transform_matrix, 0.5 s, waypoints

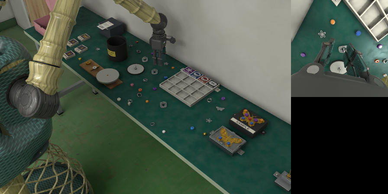R 783 -246 871, -1 0 -100, -95 -31 1, 36. Camera -355 -1189 1923, 55 51 -66, 65 -76 -5
matrix: 0.311 -0.951 -0.006 0.783 -0.951 -0.311 -0.002 -0.246 0.000 0.007 -1.000 0.871; gripper: 0.036

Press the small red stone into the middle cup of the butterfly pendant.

matrix: -0.015 -1.000 -0.009 0.861 -1.000 0.015 0.001 -0.063 -0.001 0.009 -1.000 0.872
